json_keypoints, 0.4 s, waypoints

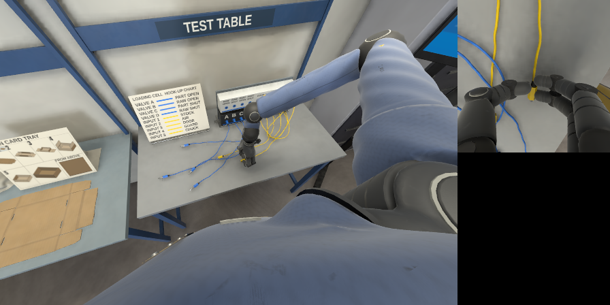R 538 -256 29, 0 3 -100, -98 -19 -1, 4, tips 0 -16 158, 15 9 159, -15 12 160. Base. Head -17 57. Camera 124 -28 845, 51 -16 -84, -29 -96 0
{"arm": {"points": [537.9, -258.6, 148.5, 550.1, -253.2, 28.7, 526.5, -257.9, 28.5], "thumb": [0.0, -15.8, 158.2], "index": [15.2, 9.2, 159.2], "middle": [-15.2, 12.1, 160.2]}, "base": [0.0, 0.0, 0.000], "head": [-0.299, 1.001]}

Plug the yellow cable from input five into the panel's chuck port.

{"arm": {"points": [568.7, -302.7, 216.4, 581.9, -301.2, 96.7, 562.0, -299.5, 96.2], "thumb": [0.0, 6.2, 144.2], "index": [15.2, -7.8, 148.5], "middle": [-15.2, -7.7, 148.4]}, "head": [-0.297, 1.000]}
